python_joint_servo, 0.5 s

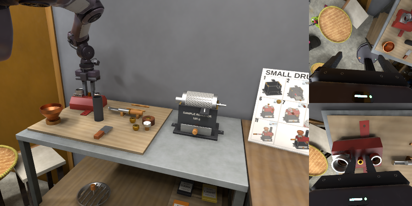R joints 85 4 -124 42 -62 21 -35, 618 -120 85, 0 0 -100, -18 -98 0, 28. L joints 138 40 -130 110 -73 31 152, 462 212 352, 0 0 -100, 0 -100 0, 110. Torso joints 839. Base. Camera -402 -496 439, 93 4 -36, 5 -100 2
right.servo_j([1.486, 0.071, -2.159, 0.728, -1.088, 0.368, -0.615])
right.gripper.move(0.028)
left.servo_j([2.405, 0.696, -2.261, 1.915, -1.274, 0.538, 2.653])
left.gripper.move(0.110)
torso.move(0.839)
base.move(0.000, 0.000, 0.000)

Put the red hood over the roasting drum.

right.servo_j([1.487, 0.072, -2.158, 0.732, -1.089, 0.366, -0.614])
right.gripper.move(0.000)
